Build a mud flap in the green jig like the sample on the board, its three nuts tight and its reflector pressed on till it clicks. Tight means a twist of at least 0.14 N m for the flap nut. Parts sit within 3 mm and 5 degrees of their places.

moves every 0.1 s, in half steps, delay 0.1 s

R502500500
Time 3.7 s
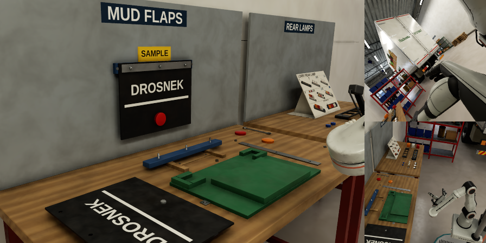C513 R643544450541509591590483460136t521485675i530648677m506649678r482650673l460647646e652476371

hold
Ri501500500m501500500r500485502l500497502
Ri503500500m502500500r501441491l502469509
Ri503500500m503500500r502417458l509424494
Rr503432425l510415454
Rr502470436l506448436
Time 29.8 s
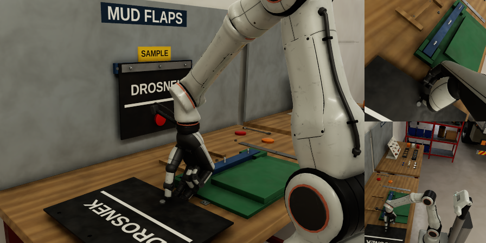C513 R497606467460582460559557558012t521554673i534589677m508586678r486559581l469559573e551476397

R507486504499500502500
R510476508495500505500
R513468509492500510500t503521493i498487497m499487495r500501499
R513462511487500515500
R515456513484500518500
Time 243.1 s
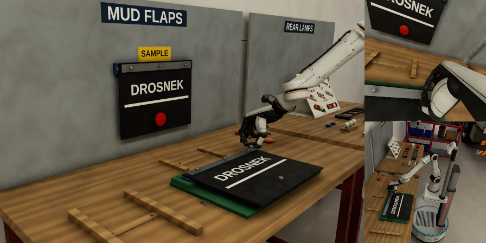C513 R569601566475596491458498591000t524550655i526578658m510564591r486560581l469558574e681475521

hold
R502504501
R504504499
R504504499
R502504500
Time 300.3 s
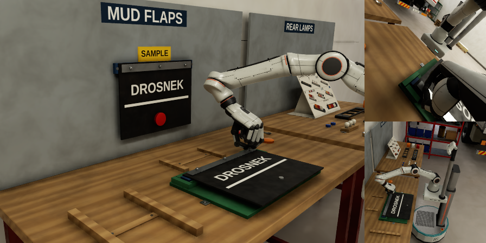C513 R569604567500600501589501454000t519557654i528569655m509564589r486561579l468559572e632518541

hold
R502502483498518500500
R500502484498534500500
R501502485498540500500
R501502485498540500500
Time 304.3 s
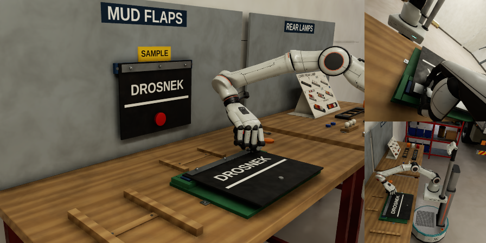C513 R568605565499600500554500416013t523543655i526592658m509562605r486558592l469556583e637514547

Rt500502500i500493498l501499501
Ri500492498
Ri500492497
Rt501501500i500492497
R501496504500490500500i500496498
R501496504500458500500t501500499i501495497
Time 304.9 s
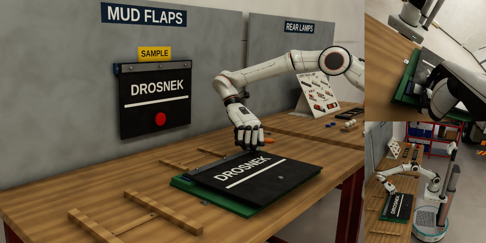C513 R569605565500600500554500416009t524546655i524590658m509562605r486557594l470555584e636514547

R502498501502426500500t501508496i502488494m500500497r500501497l500500498
R502498500502408500500t502517492i504480489m500500495r500500496l501500496
R502498501504404499500t503520491i505477487r500500496l501501496
R504498507504404499500i505476486m500500495r500500496l501501496
R503498514504402499500t501516492m500500496r500500496l501501496
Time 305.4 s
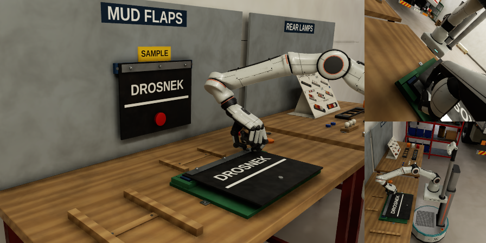C513 R569605563498600499593501465003t526551652i526589658m509562600r486557590l470556581e632516539

R503498522506400499500t501515492i502477487m500500496r500501496
R498498527506408501500t501511494i501479489m500500496r500501496l500501497
R491496531504438501500t500487507i499498500m500500508r500500503l500499503
Rt498484509i499500501l500499503
R485496532502490500500t498487506i499500500m500501506l500499503
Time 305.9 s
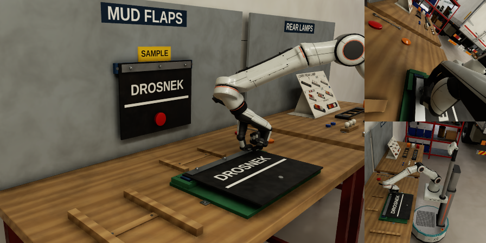C513 R572605561499600499593501538000t526561648i525585657m509562597r486557585l470557577e638504527

Rt499492504i501494497m500500503r499500503l500500502
Ri501491496r499500503l500500502
Rt500504501i502490496r500500505l501499505
Rt500506500i502489497
Rr500500502
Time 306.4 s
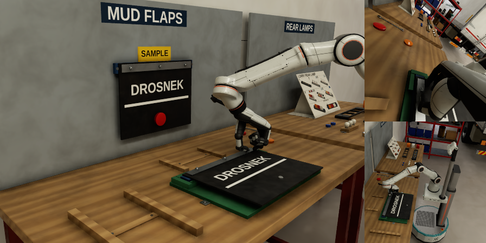C513 R571604562500600499592500539007t524548655i524592660m509561605r486557592l470556582e637504527

hold
Ri502489496
hold
Rt500502499
Ri502489496
Rt500502500
Rt500497500
Rt500498500i501493496
Rt501505496i503485492m500500499r500500498l500501498
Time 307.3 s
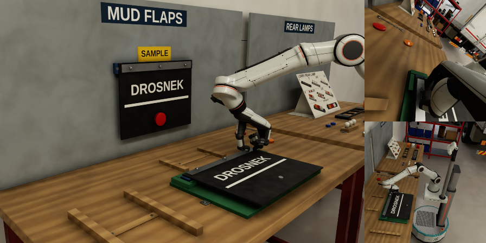C513 R571604562501600499592500539002t524553655i524591661m509561605r486557594l470555585e637504527

Rt503517491i505475486m500500496r500500496l501500496
Rt504526484i507465478m500500495r500500496l501500496
R488500526t505528483i508463476m500500495r500500496l501501496
Rt505517490m500500495r500500496l501501496
R477496524503492503500t501505501i507468479m500500496r500500496
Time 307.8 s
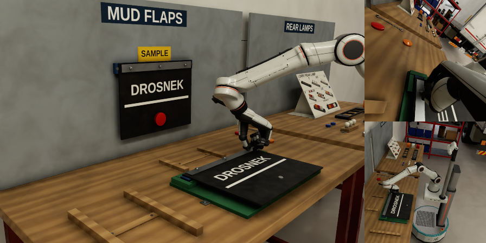C513 R573605562501600499592500538000t528578639i525585658m509561599r486557589l470556580e638504527

Rt500497507i506472483m500500496r500501496l500501497
Rt499495508i505475486m500500496r500501496l500501497
R478498526t499492509i505477488m500500496r500501496l500501497
Rt498490509i504480489m500500496r499501496l500501497
Rt497487510i503483492m500501496r499501496l500501497
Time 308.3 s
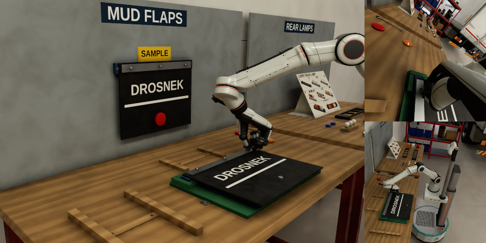C513 R572604562501600499592500539000t528579642i525585660m509562592r486558582l470558574e638504527

Rt497485511i502487494m500501496r500501496l500501497
Rt497485511i502489495m500501497r500502497l500501498
Rt498489508m500501502r500503501l500500501
Rt501500500i503482491m500500506r499501504l501499504
R486504526501494504500t502513493i506470483m500500506r500500505l501499505
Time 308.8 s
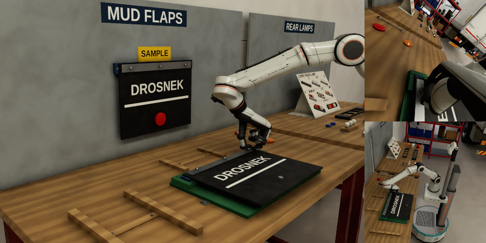C513 R571604562501600499592500539000t525565652i524587662m509563589r486560579l469559572e637504527

Rt505523485i509461473m500500503r500499502l501500502
R484504527500496502500t504521486i509460472m500501499r500501499l501501499
R482502527502496501500t503516489i508464475m500501496r499501496l500501497
R484502527t503511493i507467480l500501497
R484502527501496504500t502507496i506470482m500501496r500501497l500501497
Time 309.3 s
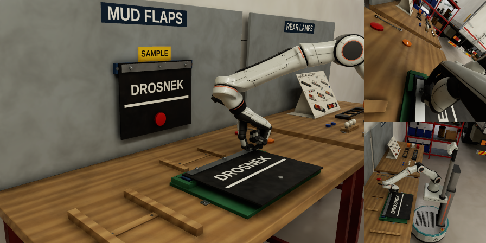C513 R572604562501600499593499537000t525571648i524586661m509564591r486561581l469559573e637505527

R484502527501498504500t501503499i505475486m500501496r500501497l499501497
R484504527502498501500t501499501i504479489m500501496r500501497
R484504527502498501500t500496502i503484492m500501496r500501497l499501498
R484502527501500504500t499493504i502489495m500501497r500502498l500502498
R485502524501502504500i502488494m500499503r500500502l501499502
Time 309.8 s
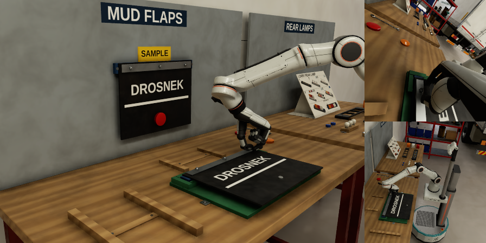C513 R571604562501600499594499533000t525567651i524586661m509565584r486562576l467561569e636506528

R485504524500504502500t501506497i505477488m500498508r500498506l502497506
R488504526500506502500t504518489i508466478m500498508r500498506
R487504524500506502500t505524483i509459471m500499503r500499502l501499502
R485502524503508503500t504518487i508462473m500501498r500501498l500501498
R487502522503510503500t504513491i508465477m500501496r500501497l500501497
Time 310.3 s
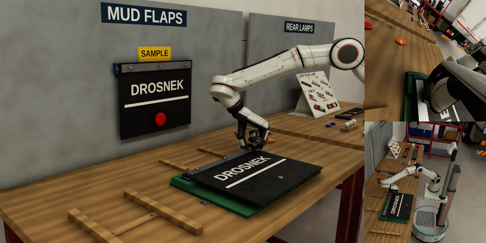C513 R571604562501600499598500521000t525574646i524586661m509563591r486560581l468559573e635508530

R487502522500510502500t502506498i507468481m500501496r499501497l501501497
R483500523500508502500t499493508i505475486m500501496r499501497l501501497
R484500520500508502500t498489509i504479488m500501496r499501497l500501497
R484502520501508504500t498487510i504483491m500501496r500501497l499501498
R486504520501510504500t498484511i503487493m500501497r500501497l499501498
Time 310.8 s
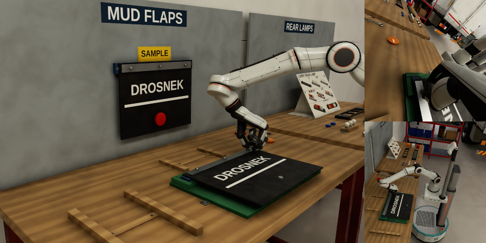C513 R571604563501600499600499509000t527578643i524585661m509565585r485562576l468560569e634510531

R488504517500510502500t498485510i503488494m500500502r501501501l500500502
R492506516500510502500m500498507r501499505l502498505
R494506516500510502500t500498502i504481491m500497510r500498507l502497507
R494506516500510502500t501510495i506470482m500498508r500498506l502498506
R493506514500512502500t504520488i509461472m500500503r500499502l501499502
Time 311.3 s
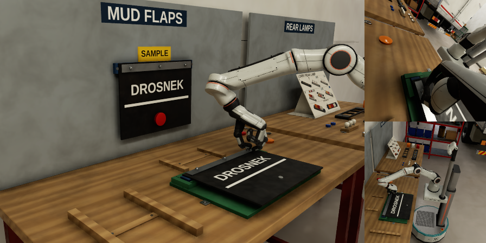C513 R570604563500600500600500496000t525568650i524587662m509563592r486560581l469558574e633512533

R493504514500512502500t504520487i509459471m500501499r499500499l501501499
R491504515500510502500t503514491i508463475m500500496r499501496l501501497
R491502513500510502500t501502500i507467479m500501496l500501497
R489500513500510502500t499492508i506473484m500501496r500501497l500501497
R487500514500510502500t499489509i505477487m500501496r500501497l500501497
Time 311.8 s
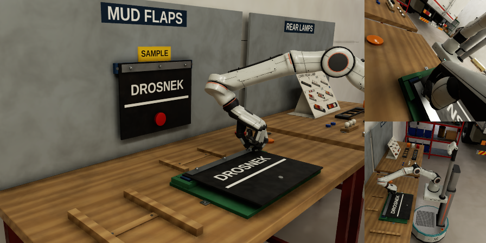C513 R571604564500600500598499482000t528583640i525584660m509564589r486561580l469559572e632514536

R489500513500506502500t498487510i504481490m500501496r500501497l499501497
Rt497485511i503485492m500501496r500501497
Rt497483511i502489494m500502498r500502498l499502499
Rm500499503r500500502l501500503
R494504508500498502500t499490508m500498507r500498506l502498505
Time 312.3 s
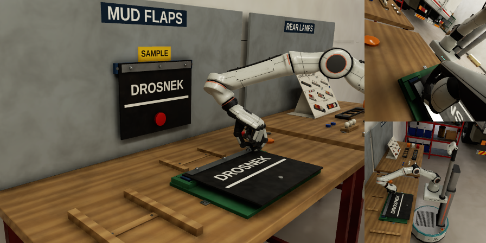C513 R570604564500600500597500477000t525569649i524587662m509566584r486562576l467561569e632515537

R494504508500514502500t500498503i504482491m500497509r499497507l503497507
R494504508500530502500t502509496i506470482m500498507r499498505l502498505
R494504508499536502500t504519489i509461473m500500502r500500502l501499502
R494504508499538502500t504519488i508460471m500501498r500501498l500501498
R494502508499538502500t503514492i507463475m500500496r500501496l500501497
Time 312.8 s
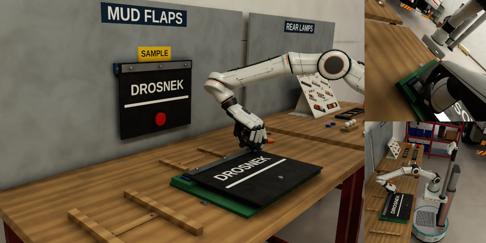C513 R569604564500600500589500455000t526575645i525586661m509563594r486559584l469558576e632517540

R494500508499536502500t501502501i507468480m500501496l500501497
R492498510500522502500t499494507i505474485m500501496r500501497l500501497
Rt498491509i504479488m500501496r500501497l500501497
R492500508t498488510i503483490m500501496r500501497l500501497
Rt497485512i502487493m500501496r499501497l500501497
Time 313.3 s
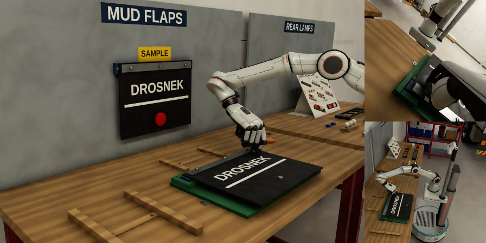C513 R570604564501600500578499437000t528580641i526582660m509564587r486561578l468560571e633517543

Rt497482513i501491495m500502498r500502497l499501498
Rt498484512i502491495m500499503r500500502l501499502
R495504505499502502500t498487510m500498507r501499506l502498506
R495504505499512502500m500497509r500498507l502497507
R495504505500522502500m500499507r500498505l501498505
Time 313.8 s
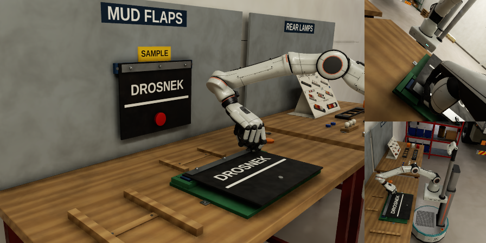C513 R569604565500600499577500436000t526568648i525585661m509564590r486561580l469559573e633517543

R495504505500526502500t499496504i502486493m500499506r500498505l501499504
R497506505500528502500m500499505r499499504l501499504
R495506505499530502500t499497503i502485492r499499503
R495506505499528502500t500498503i503484492
R495506503499518502500t500499503m500500501r500500501
